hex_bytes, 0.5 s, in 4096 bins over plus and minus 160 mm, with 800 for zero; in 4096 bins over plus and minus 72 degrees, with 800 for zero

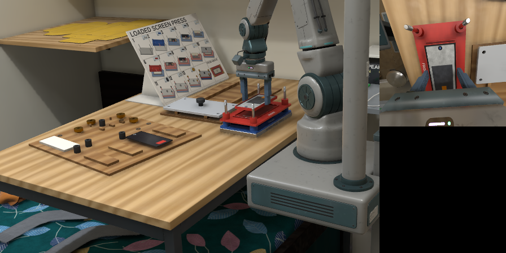R 171 539 1779, 0 100 0, -81 0 59, 70. Base. Camera 1461, -2 33 94, 100 7 0

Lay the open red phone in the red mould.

805804851800800800754800800800
